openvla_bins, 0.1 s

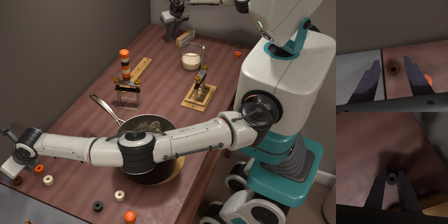R 15 -381 1723, -14 49 86, 90 -30 32, 22. L -490 192 1077, -52 44 73, 40 -63 66, 48. Base. Camera 941, 0 -72 -69

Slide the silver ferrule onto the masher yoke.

128 128 128 128 128 128 2 128 128 128 128 128 128 97 128 128 128
